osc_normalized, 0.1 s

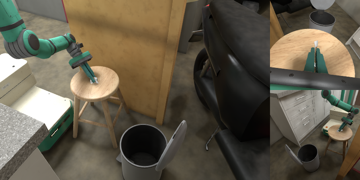R 304 212 466, 75 -27 -61, -34 -94 0, 4. Camera 886 -477 1279, -29 63 -72, 91 42 1

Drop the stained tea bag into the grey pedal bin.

[0.007, -0.001, 0.044, 0.000, 0.000, 0.001, 0.89]
